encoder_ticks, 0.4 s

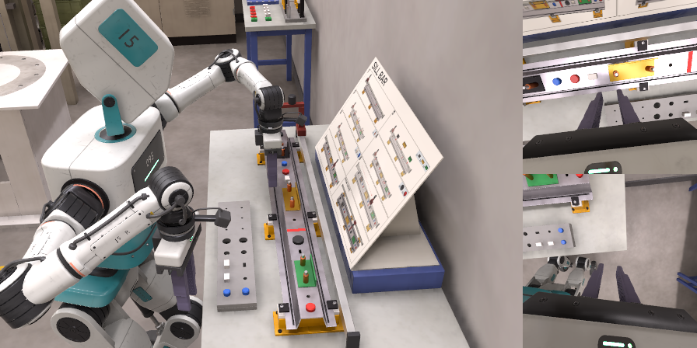R joints 136 73 -104 109 113 -113 39, 352 -372 214, 0 0 -100, 0 -100 0, 31. L joints 115 46 -101 108 -72 92 -106, 426 202 120, 0 0 -100, 24 -97 0, 34. Torso joints 297. Base. Camera 648 -1070 982, -16 82 -55, 98 18 -3
3591,2876,863,3292,3336,759,2496,31,3355,2574,897,3272,1231,3089,841,34,297,0,0,2048

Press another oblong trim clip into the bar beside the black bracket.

3591,2876,863,3291,3336,759,2496,31,3352,2443,911,3347,1255,3025,1034,35,297,0,0,2048
